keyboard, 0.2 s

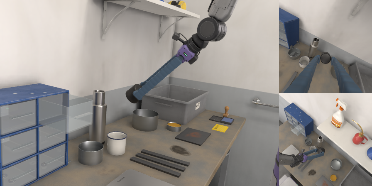R 36 240 1151, -56 69 46, 34 -31 89, 67. Camera 513, 2 22 98, 100 -8 0

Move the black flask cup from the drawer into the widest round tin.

> d12 f19 w42 k2 e3 l1 x17
